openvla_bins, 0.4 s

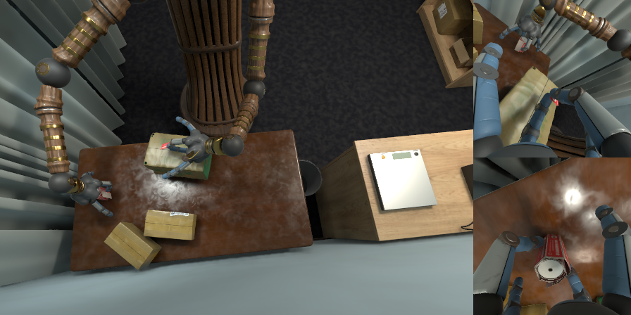R -664 176 1215, -1 28 96, 85 -50 15, 51, tips 0 -36 178, 116 0 177, 0 35 178, -116 0 177. L -268 -44 1029, -90 0 43, -41 -32 -85, 0, tips 0 7 178, 126 0 172, 1 -9 179, -126 0 172. Camera 1267, 0 -28 -96

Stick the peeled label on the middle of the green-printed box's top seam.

128 128 128 128 128 128 128 128 112 128 146 128 116 128 144 128 111 128 117 127 128 131 128 128 128 0 128 128 128 128 128 128 128 128 128 128 128 128
